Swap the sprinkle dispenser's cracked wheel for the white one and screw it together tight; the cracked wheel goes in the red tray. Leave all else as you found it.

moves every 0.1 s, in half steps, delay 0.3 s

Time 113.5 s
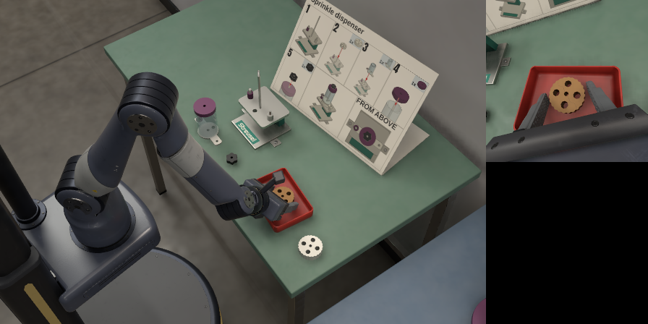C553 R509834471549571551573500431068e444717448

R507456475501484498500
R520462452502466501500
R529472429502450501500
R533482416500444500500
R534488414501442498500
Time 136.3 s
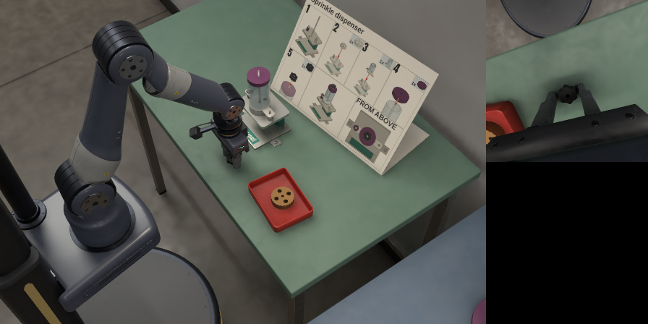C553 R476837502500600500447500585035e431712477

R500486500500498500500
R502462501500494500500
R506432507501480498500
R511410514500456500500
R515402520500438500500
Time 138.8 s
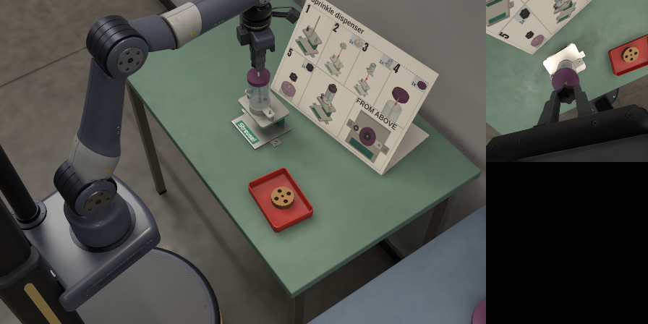C553 R495778530499600500539500408026e428712481

hold
R497506496
R497514496
R499516497
R498514499
R498510499
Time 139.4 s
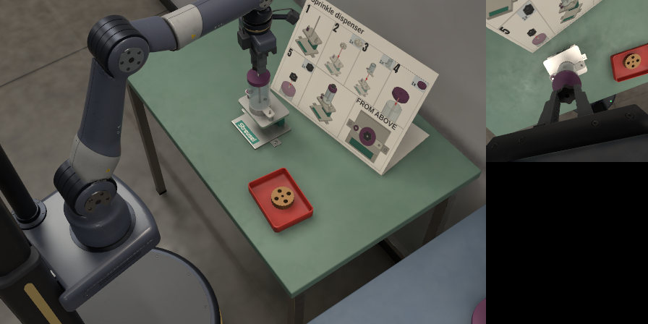C553 R495780530500600500541500409026e428712481

hold
R499500497
hold
hold
hold
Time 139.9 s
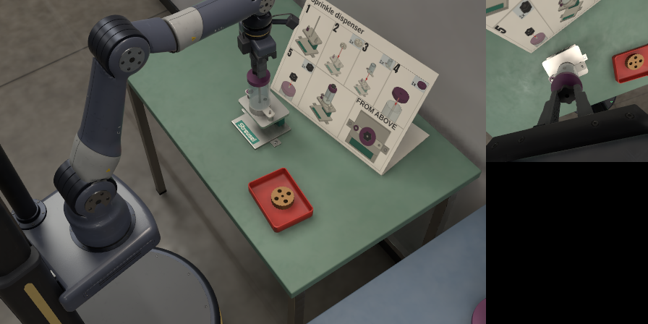C553 R495783530500600500541500409026e428712481

R499506497
R497512496500508500500
R496510498499544502500
R497506496499580502500
R497506496499598502500
R497506496499604502500
R497506496499604502500
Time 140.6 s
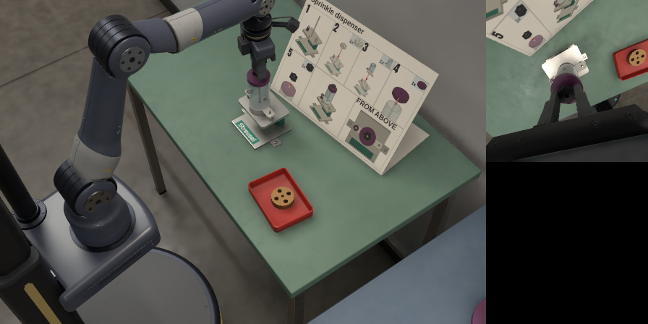C553 R495785531500600500527500404026e428712481

R497506496499604502500
R497506496499604502500
R497506496499604502500
R497506496499604502500
R497506496499604502500
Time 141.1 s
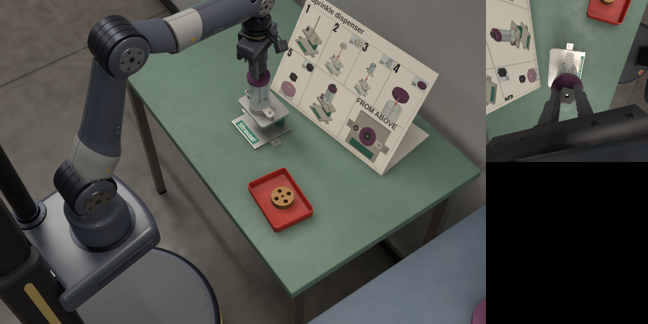C553 R495785531501600500438501422026e428712481

R499506497499604502500
R499506497499604502500
R499506497501602503500
R499506497501604503500
R499506497499602502500
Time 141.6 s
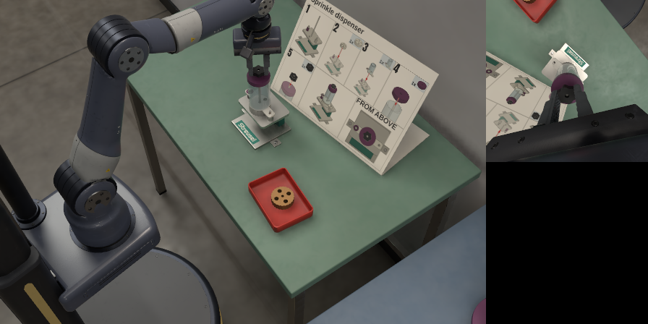C553 R495785530501600500400501508026e428712481

R499506497501602503500
R499506497501604503500
R499506497499604502500
R499506497499604502500
R499506497499604502500
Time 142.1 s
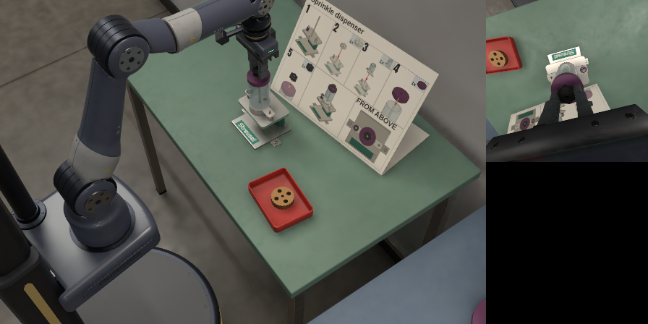C553 R495785531501600500451501587026e428712481

R499506497499606502500
R499506497499604502500
R499506497499602502500
R497506496499604502500
R497506496499604502500
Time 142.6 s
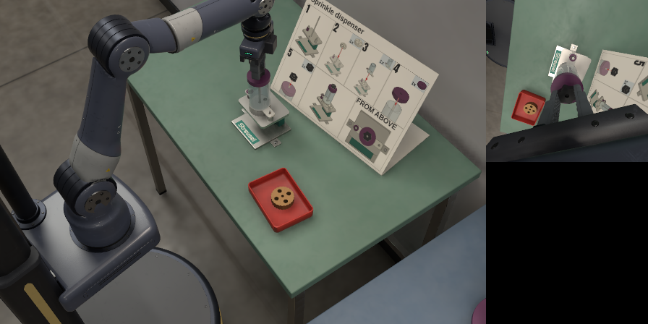C553 R495785531501600499545500589026e428712481

R497506496499602502500
R497506496499602502500
R497506496499604502500
R497506496499606502500
R497506496499596502500
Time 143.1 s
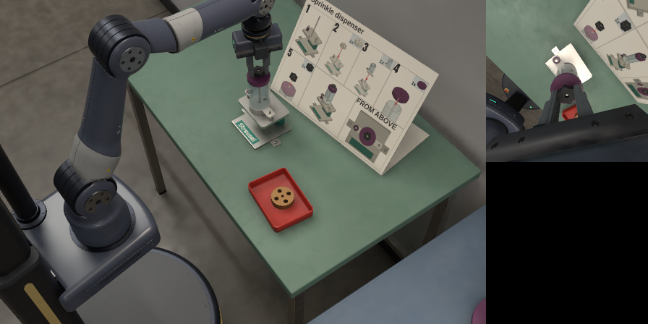C553 R495785531501600500599499514026e428712481

R497504496499560502500
hold
hold
hold
R499498497500500500500
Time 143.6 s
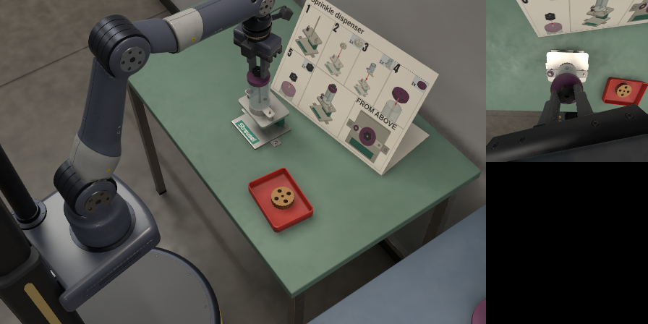C553 R495785531500600500576500435026e428712481

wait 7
R499498497500500500515
hold
hold
hold
R498500499500490500500
R498502499501452503500
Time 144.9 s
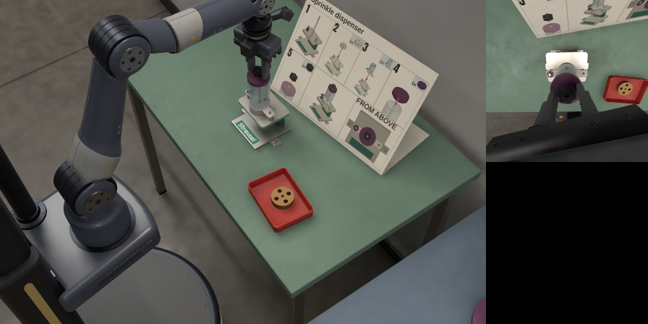C553 R495785530500600500575499434040e428712481

R499504497501414503500
R499504497502396501500
R499500497501396498500
R499498497501396498500
R499498497502396501500
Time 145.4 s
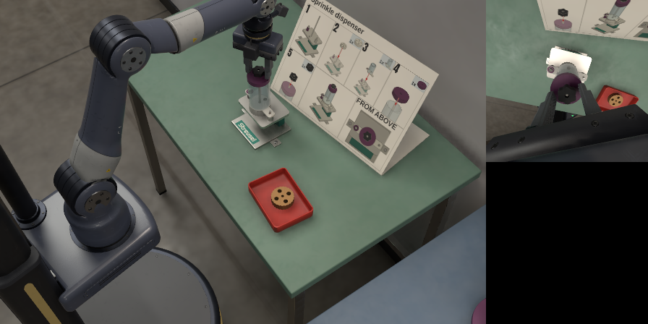C553 R495786530499600500596501474041e429712482

R498498499502394501500
R500498500500396500500
R499498497501394498500
R499498497502396501500
R499498497502394501500
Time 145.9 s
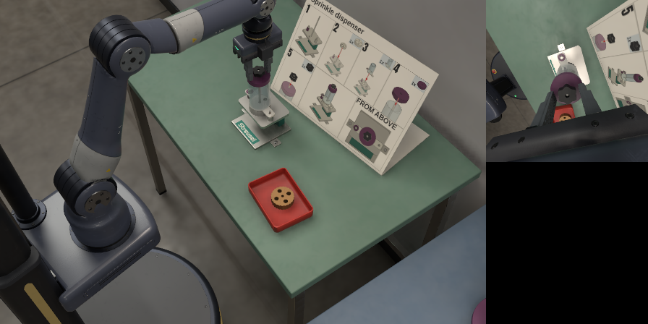C553 R495785530500600500574500568041e429712482

R500500500500394500500
R500498500501396498500
R499498497502396501500
R499498497502396501500
R501498498501396498500
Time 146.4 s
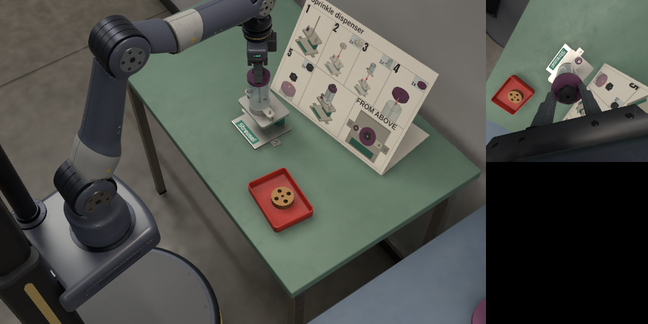C553 R495785530500600499492501600041e428712481

R499498497501394498500
R498498499500396500500
R498500499500394500500
R501500498500394500500
R499498497502394501500
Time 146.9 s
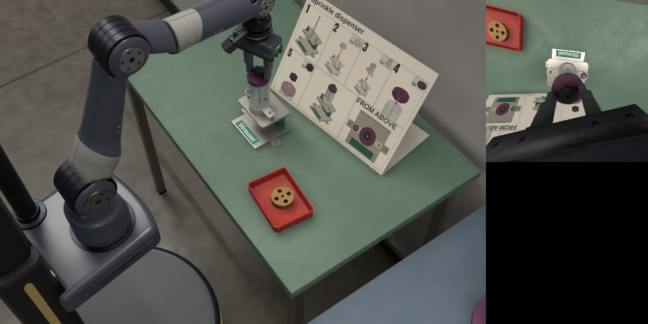C553 R495785530501600500412500547041e428712481

R499498497502394501500
R498498499501394498500
R500498500501394498500
R501498498503394499500
R499498497502404501500
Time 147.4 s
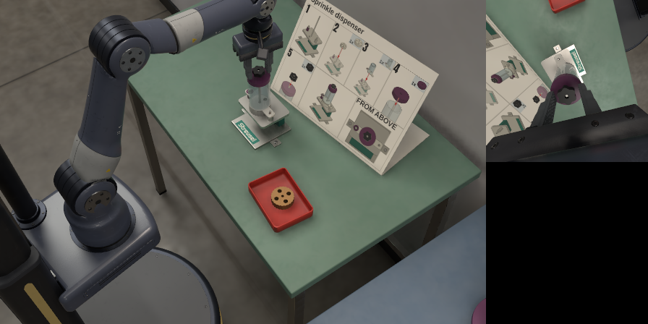C553 R495785530499600500413500451041e429712481

R499498497500442500500
hold
hold
R498498499500500500460
hold
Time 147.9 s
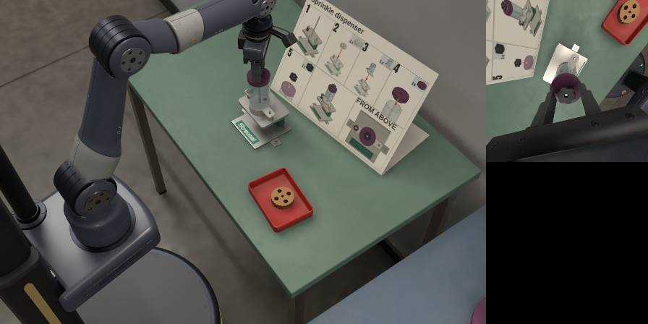C553 R495785530499600500479500402041e429712481

hold
hold
hold
R500500496500528500500
R500500496500572500500
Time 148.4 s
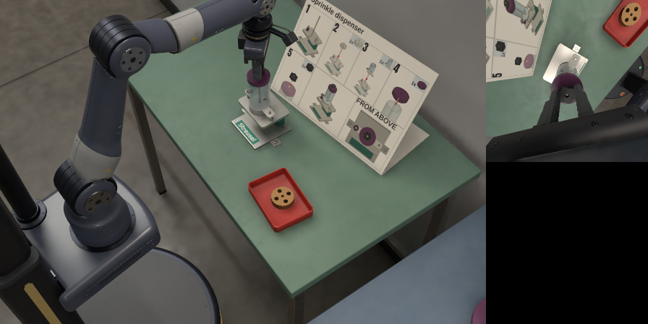C553 R495785531499600500480500402027e429712481

R500500496498600499500
R500500496498608499500
R500500496498606499500
R500500496497606501500
R500500496497606501500
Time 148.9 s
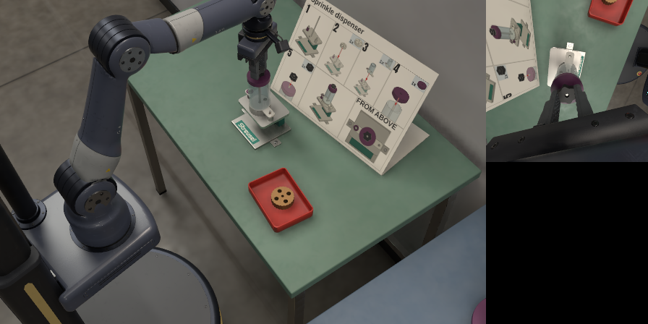C553 R495785531500600501432501427026e428712481

R500500496497608501500
R500500496497606501500
R500500496498608504500
R500500496498608504500
R500500496498606504500
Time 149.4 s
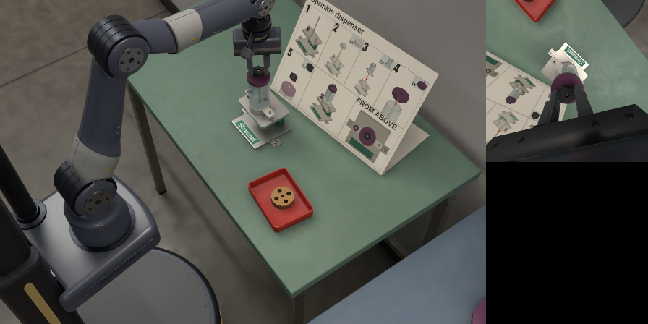C553 R495785531501600501400501508026e428712481

R500500496498606504500
R500500496498604504500
R500500496498606504500
R500500496499606502500
R500500496499608502500
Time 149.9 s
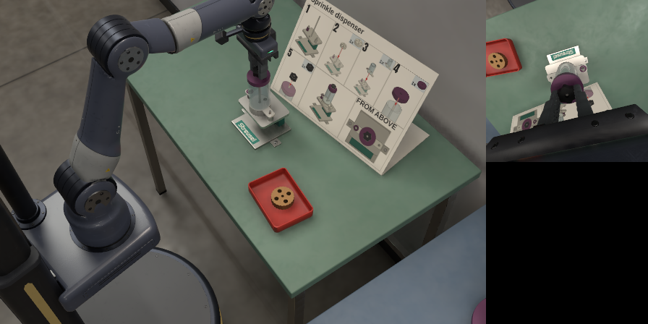C553 R495785531501600500454500589026e428712481

R500500496499608502500
R500500496499606502500
R500500496499604502500
R500500496501606503500
R500500496501606503500
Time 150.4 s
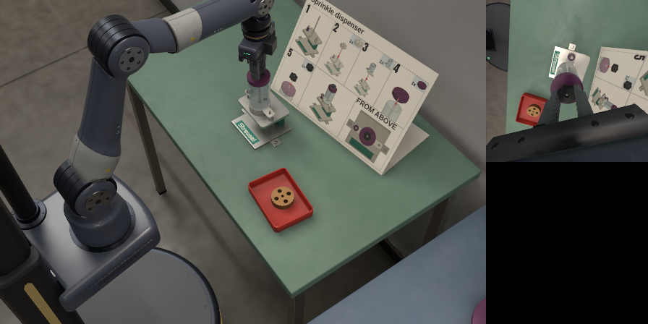C553 R495785531501600500551500586026e428712481

R500500496499606502500
R500500496499608502500
R500500496501606503500
R500500496501608503500
R500500496499580502500
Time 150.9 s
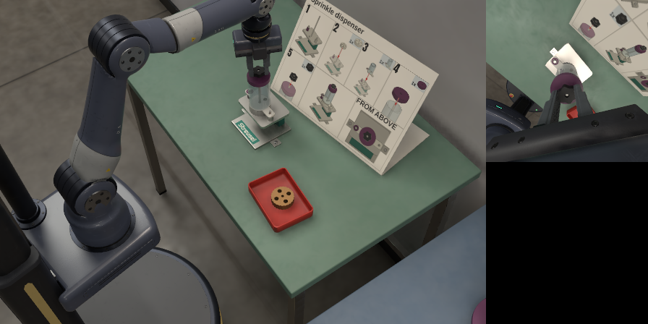C553 R495785531501600499600499503026e428712481

R500500496499536502500
hold
hold
R499498497500500500500
hold
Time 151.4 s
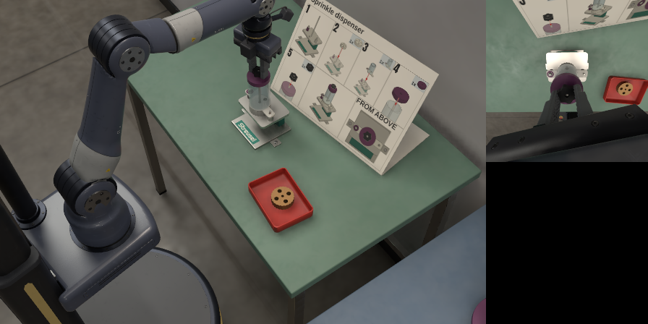C553 R495785531500600500575499434026e428712481

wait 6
R499498497500500500515
hold
hold
hold
R498500499500498500500
R498500499501468503500
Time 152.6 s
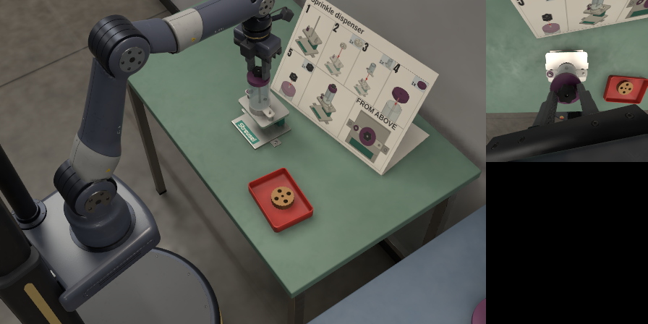C553 R495785530501600500574499433041e428712481

R499500497501426503500
R502500496500402500500
R501498498501396498500
R498498499503394499500
R499498497502394501500
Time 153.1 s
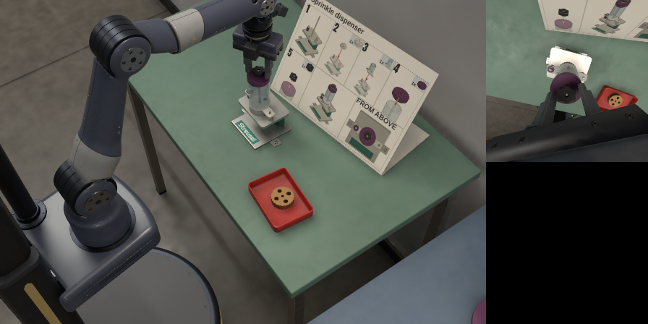C553 R495785530499600500594500465041e429712481

R499498497500394500500
R500500500500394500500
R498500499502392501500
R499500497502394501500
R499498497503396499500
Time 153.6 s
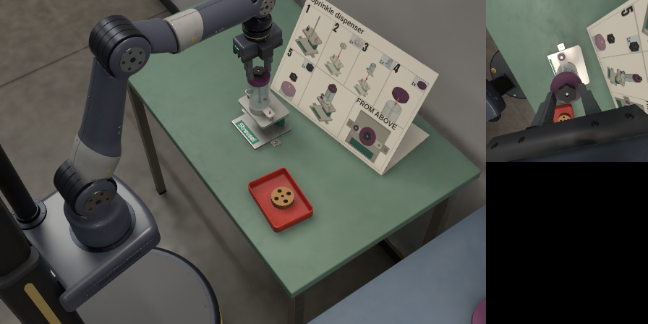C553 R495785530500600499580500560041e429712481

R501498498501396498500
R501498498500396500500
R498498499500394500500
R498500499502396501500
R498500499502394501500
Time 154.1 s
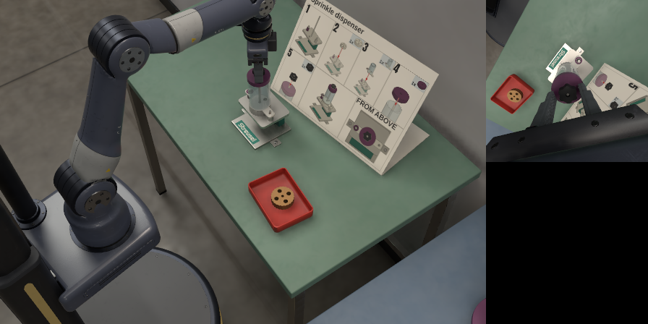C553 R495785530501600500491500600041e428712481

R501500498501396498500
R499498497501392498500
R499498497500394500500
R498498499500396500500
R498498499502394501500
